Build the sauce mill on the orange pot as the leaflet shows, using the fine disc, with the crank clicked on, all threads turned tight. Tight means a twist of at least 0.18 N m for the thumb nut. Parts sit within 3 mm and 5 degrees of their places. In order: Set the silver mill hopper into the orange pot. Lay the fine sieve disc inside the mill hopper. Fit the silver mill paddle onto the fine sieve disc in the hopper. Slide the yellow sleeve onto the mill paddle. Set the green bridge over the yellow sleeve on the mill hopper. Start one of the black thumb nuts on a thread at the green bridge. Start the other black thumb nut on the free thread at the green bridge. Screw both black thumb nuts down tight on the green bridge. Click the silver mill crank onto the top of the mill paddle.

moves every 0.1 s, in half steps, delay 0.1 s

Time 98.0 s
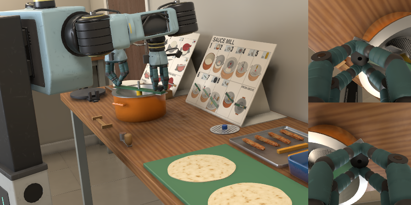C515 R498593649500600500509500400000t519497630i519507631m481503630r481497630e517528575 L457593687500600500591500458000t519500628i519492632m481499630r481507633e382521695

R499498496501646502500 L500496497500646500500
R499498496501646502500e498490501 L500496497502646499500
R499498496498646501500 L499496496502646499500
R499498496498648501500 L498498497502646499500
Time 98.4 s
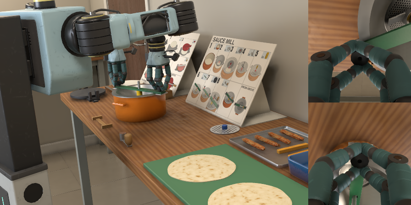C515 R498593649500600501433501425000t519497630i519507631m481503630r481497630e517527575 L457593687500600500531500405000t519500628i519491632m481500629r481508633e382522695

R499498496498648501500 L498498497500646500500r500467478e503502500
R500498497500646500500 L498498497500646500500
R499498496500646500500 L498496497500648500500
R499498496500646500500 L498496497502648499500e504498499
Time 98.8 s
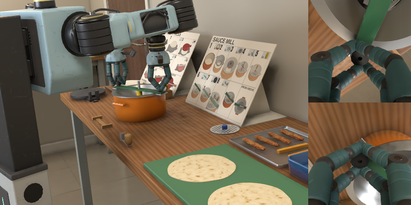C515 R499593649500600500400500499000t519497630i519507631m481503630r481497630e517525575 L457593687500600500452500412000t519500628i519491632m481500629r481509634e382522695

R499498496501632502500t499512493i500477485m500480487r500520487 L499498498502634499500t500491494i500527483m500519487r500471481
R499498496501610502500t499501498i500490494m500493495r500507495 L500498497500610500500t500502499i500513492m500504496r500486491
R500498497500576500500t499489501i500506499m500509500r500491500 L500498497500576500500t499514503i500497498m500488501r500503497
R500498497500542500500t499485502i500511501m500513502r500486502 L499496496500542500500t499517504i500490500m500483503r500509499
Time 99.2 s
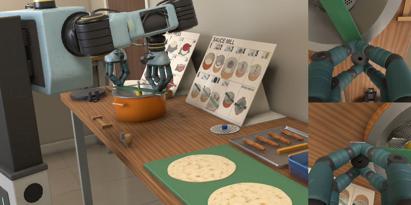C515 R498593649500600500426500567000t519498629i519506631m481504630r481497629e517525575 L457593687500600500405500470000t519500628i519493632m481500628r481508633e382522695

Rt500486502i500514502m500514502r500483503 L498496497t499515503i500487501m500484503r500511500
Ri500512501r500489501 Lt500509501m500487502
R500500497500502500500t500498500i500505500m500503500r500496500 Lt500502500i500497500m500495501r500503500
Ri500501500 Lm500499500
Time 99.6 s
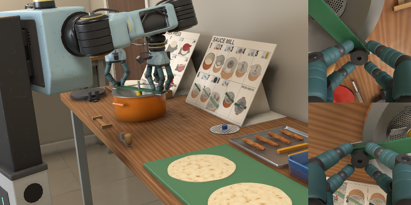C515 R499593649500600500440500580019t519482631i519517631m481517631r481483631e517524575 L457593686500600500401500488019t518518631i519483631m481484631r481516631e382522695

Rt500501500i500498500r500501500
R498498497500492500500 L500498497500492500500t500499500
R498498497502466499500 L499498496500466500500
R499498496502432499500 L499498496500434500500
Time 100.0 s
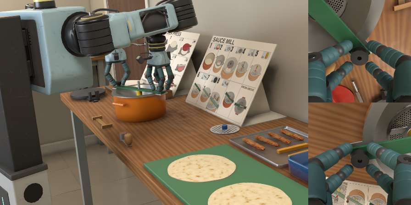C515 R499593649500600500439500580019t519483631i519518631m481518631r481482631e517524575 L457593687500600500401500487019t519518631i519482631m481482631r481517631e382522695

R499498496502400499500 L499498496500400500500
R500498497500378500500 L500498497500378500500e504494499
R500498497500366500500 L499498498500366500500
R499500498500360500500 L499498498500362500500
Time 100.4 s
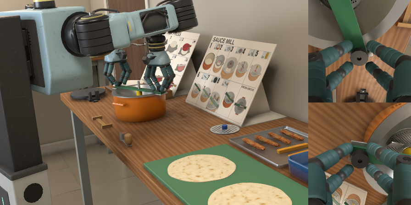C515 R499593649500600501410500543018t519483631i519517631m481517631r481483631e517525575 L457593686500600500417500444018t519517631i519482631m481482631r481517631e382522695

R498500497500358500500 L499498498500360500500
R499500496502358499500 L500498497500358500500e507496500
R499498496502358499500 L500498497500358500500
R500498497502358499500 L499498496500358500500
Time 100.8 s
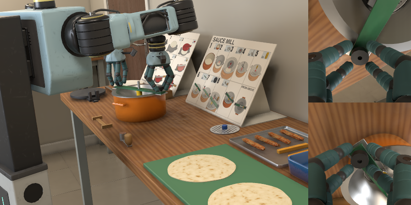C515 R498593649500600500406500467018t519483631i519517631m481517631r481483631e517527575 L457593687500600500481500402018t519517631i519482631m481482631r481517631e382522695

R500498497500358497500 L499498496500358500500
R500500497500358497500 L498500497500360500500e504496499
R499500496500356500500 L499500498500360500500
R499500496500356500500 L500498497500360500500
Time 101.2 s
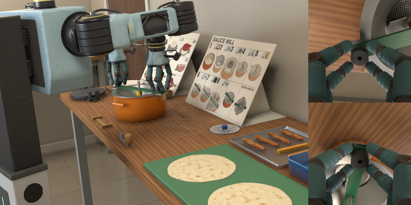C515 R499593649500600500458500409018t519483631i519517631m481517631r481483631e517527575 L457593687501600500557500418018t519517631i519482631m481482631r481517631e382522695

R500498497500358500500 L500498497498358501500
R500498497502358499500 L499498496498358501500e507496500
R499498498502358499500 L498498497498358501500
R498498497502358499500 L498498497501358502500
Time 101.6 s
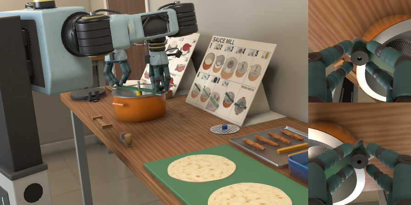C515 R499593649500600500536500407018t519483631i519517631m481517631r481483631e517529575 L457593687500600500599500483018t519517631i519482631m481482631r481517631e382521695

R499500496500358500500 L500498497501358502500
R499500496500358500500 L500498497501358502500e507494500
R500500497500358500500 L500500497500360500500
R500498497502358499500 L500498497500360500500
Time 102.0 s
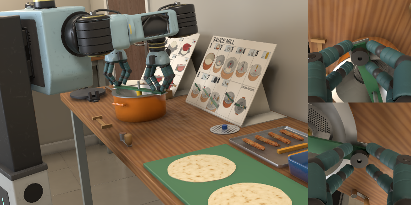C515 R499593649500600500592500461018t519483631i519517631m481517631r481483631e517529575 L457593687500600500581500559018t519517631i519482631m481482631r481517631e382521695

R500498497502358499500 L499498496500360500500
R499498496502356499500 L499498496500358500500e504494499
R498498497500356500500 L499498496500358500500
R499498498500358500500 L500498497500358500500
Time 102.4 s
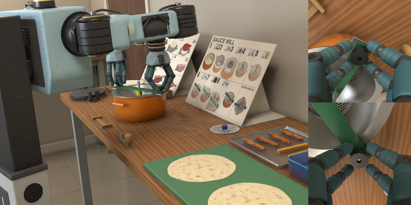C515 R499593649500600501592500539018t519483631i519517631m481517631r481483631e517530574 L457593686500600500515500599018t519517631i519483631m481482631r481517631e382520695

R500498497500358500500 L500498497500358500500
R500500497500362500500t500505500i500495500m500495500r500504500 L499500498500364500500t500495500i500505500m500506500r500494500e504494499
R499500496500382500500 L499500498500382500500
R499500496500408500500t500506500i500495500m500495500r500504500 L499498498500410500500t500495500i500505500m500506500r500494500
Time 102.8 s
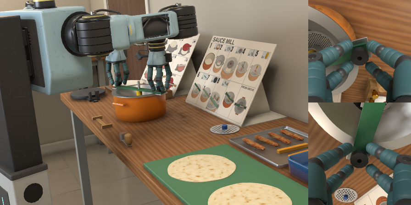C515 R499593649500600500536500593016t519484631i519516631m481516631r481483631e517530575 L457593687500600500440500580016t519516631i519483631m481484631r481516631e382520695

R499498496500444500500t500506500i500495500m500495500r500504500 L499498496500444500500t500495500i500505500m500506500r500494500
Rt500506500i500495500m500495500r500504500 Lt500495500i500505500m500506500r500494500
Rt500506500i500495500m500495500r500504500 Lt500495500i500505500m500506500r500494500
Ri500495500m500495500r500504500 L499498498t500495500i500505500m500505500
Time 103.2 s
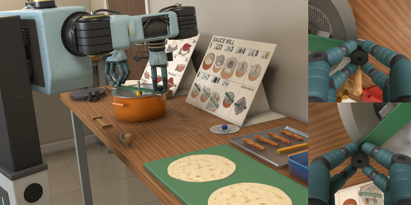C515 R499593649500600500496500600002t519492631i519510631m481510631r481488631e517530574 L457593686500600500413500550003t519509631i519490631m481491631r481509631e383519695

Ri500495500m500495500r500504500 Lt500499500i500501500m500502499r500498499
R500500497r500504500 Lt500493497i500510496m500512495r500488495
R500500497502520499500t500503499i500497499m500499500r500501500 L500498497500518500500t500488494i500518491m500519490r500480490
R500500497500550500500t500508496i500489494m500491495r500508496 L500498497500550500500t500486493i500521489m500522488r500478488
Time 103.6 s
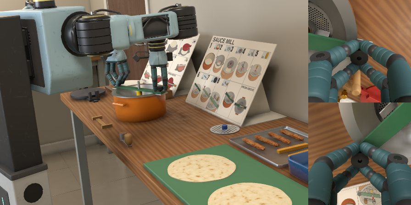C515 R498593649500600500495500600000t519494632i519507632m481506632r481492631e517530575 L457593687500600500413500549000t519506631i519492631m481493632r481506632e382519695

R500500497500584500500t500512494i500483491m500485492r500514493e498494501 L500498497500586500500e503502500
R500500497500612500500t500515491i500478487m500479488r500519489 L500498497500614500500i500520489
R500498497500630500500t500516492i500477487m500478488r500520489 L499498496500630500500t500487493i500521488m500522487r500477487
R500498497500638500500t500517491i500475485m500476486r500522487 L499498496500638500500t500485492i500524486m500525485r500475485
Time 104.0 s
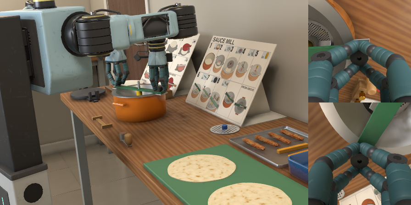C515 R499593649500600500533500594000t519495631i519506631m481505631r481494630e517530575 L457593687500600500438500578000t519504630i519493631m481495631r481505631e382520695

R499498496500642500500t500519489i500472482m500474483r500524485 L499498496500642500500t500484490i500526483m500527482r500472482e503500500
R499498496500642500500m500474483r500525484 L499498496502642499500t500483490i500527482m500528481r500471481
R499498496500642500500t499519489i500472482 L499498496502642499500
R499498496500642500500 L498498497502642499500m500526483r500473482
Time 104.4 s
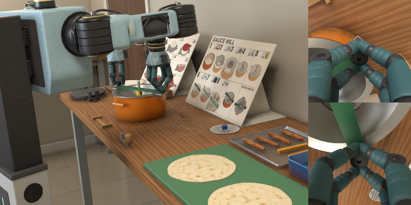C515 R499593649500600500590500544000t520497630i519504630m481503630r481496629e517529575 L457593687500600499511501599000t519502629i519495630m481497630r481504631e382520695

R499498496500644500500 L498498497502642499500i500526483e500500500
R499498496500644500500 L499498498500642500500
R499498498500644500500 L499498498500644500500
R499498498500642500500 L499498498502644499500
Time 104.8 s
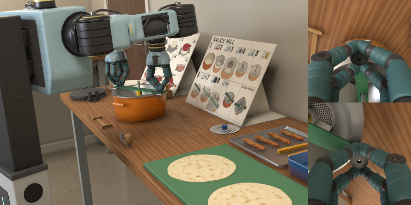C515 R499593649500600500590500457000t519496631i519504631m481503630r481496629e517529575 L457593686500600500584500553000t519501629i519494631m481497630r481504631e382521695

R499498498500642500500r500523486 L499498498502644499500e503502500
R499496496500642500500 L498498497502642499500
R499498496500642500500e498488501 L498498497500642500500
R499498496500642500500 L499498496500642500500
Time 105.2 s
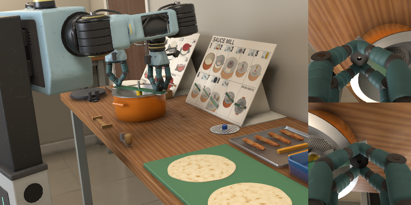C515 R498593649500600500541500409000t519497630i519504631m481503630r481496629e517529575 L457593687500600500599500486000t519501629i519494631m481497630r481505632e382521695

R500496497500644500500 L499498496500642500500
R500498497500644500500 L500498497502642499500e503500500
R499498496500644500500 L500498497502642499500
R499496496500642500500 L500498497502644499500
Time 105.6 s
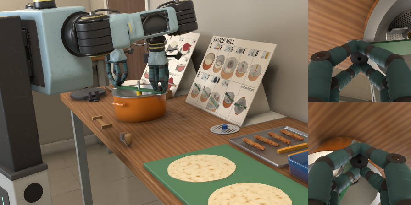C515 R498593649500600500463500407000t519497630i519504631m481503630r481496629e517527575 L457593687500600500559500419000t519500628i519494631m481498630r481506632e382522695

R499496496500642500500 L498496497500644500500t499487493m500524484
R500498497501642502500 L498496497500644500500i500528482e500500500
R500498497501642502500 L498498497500642500500r500470480
R499496496500642500500 L498498497500642500500
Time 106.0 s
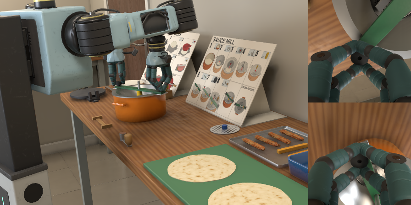C515 R498593649500600500408500462000t519497630i519504631m481503630r481496629e517526575 L457593687500600500483500402000t519500628i519493631m481498630r481507632e382522695

R499496496500644500500 L499498496500642500500
R499496496500644500500 L499498498500642500500e507498500
R499498496501630502500t499514492i500477485m500478486r500519488 L499498498500628500500t499491494i500525484m500519487r500474483
R499498496501606502500t499502497i500491493m500492494r500505496 L500498497500608500500t499502499i500511493m500505495r500488492
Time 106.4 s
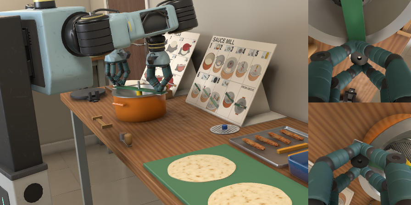C515 R499593649500600500408500540000t519497630i519505631m481504631r481497629e517525575 L457593687500600500417500444000t519499628i519493632m481499630r481507632e382522695

R500496497501574502500t499490500i500507499m500508499r500491501 L499498496500574500500t499514503i500495499m500489501r500504498
R500496497t500486501i500513500m500513500r500486502 L499496496500542500500t500517503i500490499m500484502r500510499
R500496497500518500500t500486502i500515502m500514502r500485503 Lt500516503i500487501m500484502r500512500
R499498496t500492501i500513501r500489502 Lt500510502m500487502
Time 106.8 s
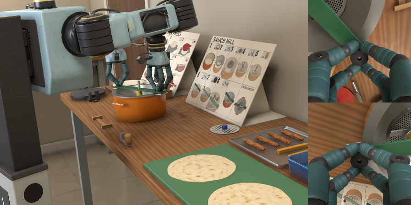C515 R499593649500600501438499579004t519489630i519509630m481510630r481491629e517525575 L457593687500600500401500489005t519510630i519490630m481492630r481510630e382522695

Rt500498501i500505501m500503501r500496501 Lt500502501i500497501m500495501r500503501
Rt500501500i500500501 Lt500499500m500499500
Ri500498500r500501500 Li500501500m500501500
Lm500502500
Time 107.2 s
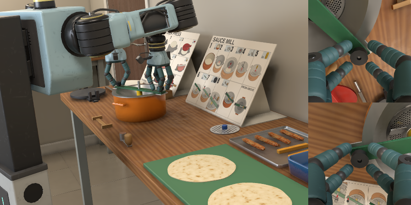C515 R499593649500600501440500580020t519482631i519519631m481518631r481482631e517525575 L457593687500600500400500492020t519518631i519482631m481481631r481517631e382522695

R499498496500480500500 L498498497502480499500
R499498496500450500500 L499498498500450500500m500501500
R500500497500414500500 L499498498500414500500
R499500498500386500500 L500498497500388500500e507496500
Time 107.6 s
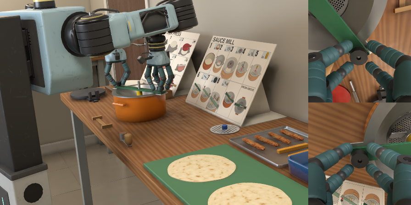C515 R499593649500600500424500565019t519483631i519517631m481517631r481483631e517525575 L457593687500600500405500470019t519518631i519483631m481483631r481517632e382523695

R499500498500370500500 L500498497500370500500
R498498497502362499500 L499498496500362500500
R499498496502358499500 L498500497500358500500
R499498496502358499500 L498500497500358500500e504496499
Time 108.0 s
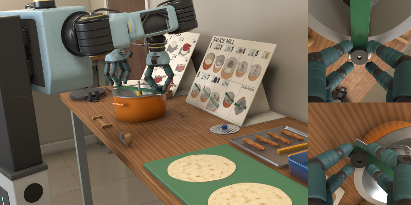C515 R498593649500600500400500506019t519483631i519517631m481517631r481483631e517526575 L457593687500600500442500419019t519518631i519483631m481483631r481517632e382522695

R500498497502358499500 L500498497500358500500
R500500497500358500500 L500498497500358500500
R500500497499358498500 L500498497500358500500
R499500496500358497500 L499498496500358500500e504496499
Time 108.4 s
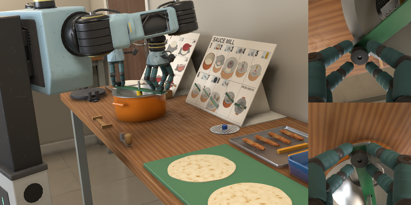C515 R499593649499600500426500432019t519483631i519517631m481517631r481483631e517527575 L457593687500600500518500402019t519518631i519483631m481483631r481517632e382522695

R498498497502358499500 L498498497500358500500
R499498496502356499500 L498498497500358500500
R500498497500356500500 L500498497501358502500
R500498497500358500500 L500498497501356502500e507494500
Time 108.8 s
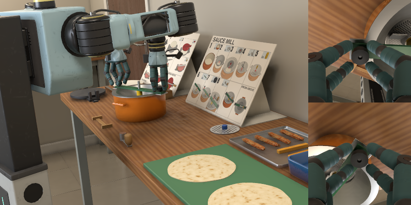C515 R498593649500600500498500400019t519483631i519517631m481517631r481483631e517528575 L457593687501600500583499444019t519518631i519483631m481483631r481517632e382521695

R500498497500358500500 L500498497500356500500
R500500497502358499500e500500500 L500498497500358500500
R499500496502358499500 L499498496500358500500
R499500496502358499500 L499498496500358500500
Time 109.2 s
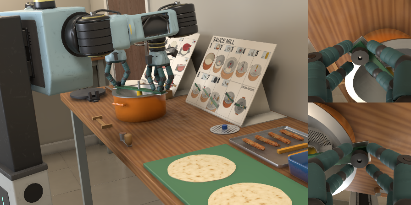C515 R499593649500600500577500436019t519483631i519517631m481517631r481483631e517529575 L457593687500600500595500531019t519518631i519483631m481483631r481517632e382521695

R499498496500358500500 L498500497500358500500
R500498497500356500500 L499500498500358500500e504494499
R499498498500356500500 L499500498498358501500
R499500498502356499500 L500498497498358501500
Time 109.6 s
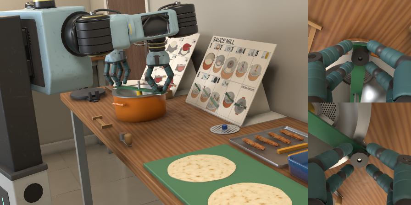C515 R499593649500600500600500501019t519483631i519517631m481517631r481483631e517529575 L457593687500600500553500585019t519518631i519483631m481483631r481517632e382521695

R500500497502358499500 L500498497500358500500
R500500497500358500500 L500498497500358500500e504494499
R499498496500358500500 L499498496500356500500
R498498497500358500500t500501500i500499500m500498500r500501500 L500498497500356500500t500499500i500501500m500501500r500497499
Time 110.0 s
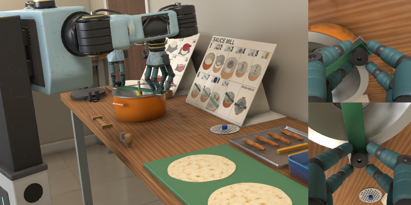C515 R499593649500600500561500579019t519483631i519517631m481517631r481483631e517530575 L457593687500600500466500594019t519518631i519483631m481483631r481517632e382520695

R498498497500372500500t500505500i500495500m500494500r500505500 L499498496500370500500t500495500i500505500m500505500r500494499
R500498497500392500500r500505500 L499498498500394500500
R500498497500426500500t500505500i500495500m500494500r500505500 L498498497500428500500t500495500i500505500m500505500r500495500
R500498497500458500500t500505500i500495500m500494500r500505500 L499498498500460500500t500495500i500505500m500505500r500496500
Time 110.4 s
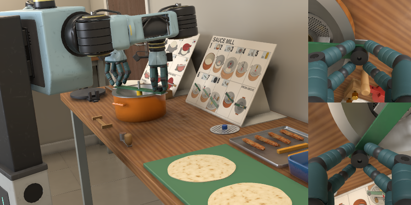C515 R499593649500600500506500600010t519487631i519513631m481513631r481487631e517530575 L457593687500600500419500559010t519513631i519487631m481487631r481512631e382520695

Rt500505500i500495500m500494500r500505500 L499498496500482500500t500495500i500505500m500505500r500496500
Rt500505500i500495500m500494500r500505500 Lt500495500i500505500m500505500r500495500
R499500496t500505500i500495500r500505500 Lt500495500i500505500m500505500
Rt500501500i500499500m500498499r500501500 Lt500499499i500502499m500502499r500499499
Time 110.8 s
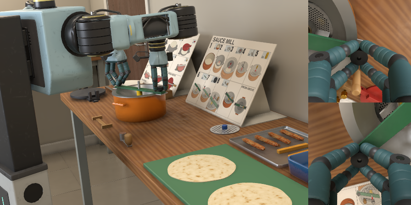C515 R499593649500600500494500600000t519493631i519508631m481507632r481492631e517530575 L457593687500600500413500549000t519507631i519492631m481491631r481508631e382520695

R499500496502508499500t500507497i500489495m500488494r500511495 L499500498500508500500t500493497i500510496m500511495r500490496
R499500496502534499500t500512494i500483491m500481490r500518491 L499500498500534500500t500486493i500520489m500521488r500480489e504496499
R499498496500568500500t500514493i500479489m500478488r500521488 L499498498500568500500m500521489
R500498497500602500500i500480489m500478488r500521488 L499498496500600500500i500520489r500481490
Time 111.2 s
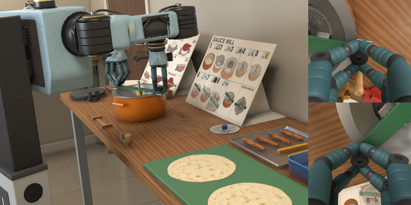C515 R499593649500600501504499600000t519495631i519506631m481505631r481494631e518530574 L457593687500600500418500557000t519504630i519493631m481494630r481505630e382520695

R500498497500624500500m500477487 L499498496500624500500
R500498497500636500500t499513493i500480488m500475485r500523486e498492501 L499498496500636500500t500487493i500523487m500522487r500479488e503500500
R499498496501640502500t499515491i500478486m500475484r500523485 L499498496502640499500t500485491i500525485m500524485r500476485
R499498496501642502500t499516490i500476484m500473482r500525484 L498498497502642499500t500483490i500528482m500526483r500474483
